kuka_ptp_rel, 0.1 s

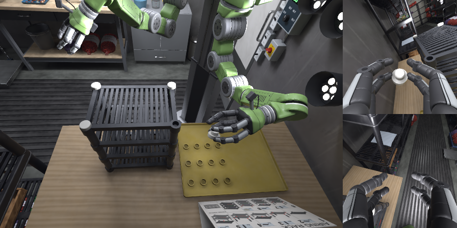R joints -23 39 70 26 111 118 -105, 713 -64 558, 68 -24 -69, -29 -96 5, 52, tips 18 -34 147, 18 34 147, -18 34 147, -18 -34 146. L joints 69 5 66 56 124 -123 49, 468 528 501, 90 -37 -22, -43 -77 -48, 28, tips 18 22 147, 18 -22 147, -18 -23 147, -18 23 147. Torso joints 825. Base. Camera 771 667 947, -40 -46 -79, -81 59 7

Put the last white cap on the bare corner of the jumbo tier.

R: PTP_REL {A1 -1.56, A2 1.54, A3 -1.61, A4 -0.64, A5 -0.18, A6 -0.40, A7 0.86}
R: GRIP(52.3)
L: PTP_REL {A1 0.11, A2 -0.40, A3 -0.57, A4 1.14, A5 0.96, A6 0.14, A7 -4.03}
